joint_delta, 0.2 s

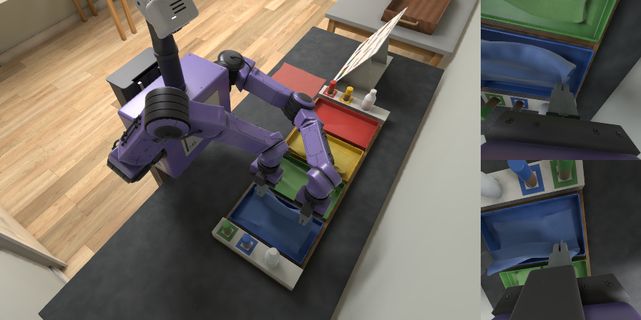R joints 150 -9 41 110 -10 -63 167, 386 -29 933, -1 -21 -98, -100 1 0, 2. L joints 74 10 113 73 38 114 110, 551 -38 923, 0 -21 -98, 100 -1 0, 2. Torso joints 710. Base. Camera 600 -436 1800, -33 45 -83, 83 56 -3

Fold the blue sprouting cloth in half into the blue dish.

R484510496511479557483498 L509499474491491514493502 B500500500
